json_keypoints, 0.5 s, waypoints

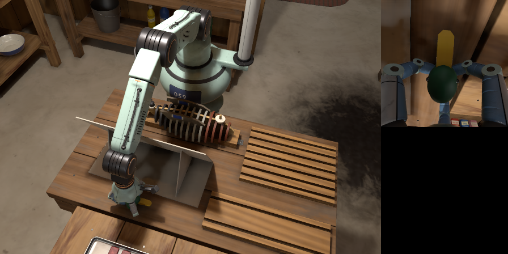R 648 -15 874, 1 0 -100, 95 -30 1, 30, tips 0 -26 132, 18 10 132, -19 11 132. Base. Camera 1059 305 1882, -61 -17 -77, -30 95 2
{"arm": {"points": [646.9, -14.5, 994.0, 623.7, -7.1, 873.8, 671.4, -22.3, 874.1], "thumb": [0.0, -26.4, 132.2], "index": [18.4, 10.2, 131.9], "middle": [-18.8, 10.9, 132.0]}, "base": [0.0, 0.0, 0.000]}

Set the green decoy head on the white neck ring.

{"arm": {"points": [648.0, 41.1, 1179.7, 631.1, 47.1, 1059.6, 665.3, 34.2, 1059.7], "thumb": [0.0, -20.0, 129.5], "index": [8.0, 4.7, 125.7], "middle": [-8.4, 5.1, 125.6]}}
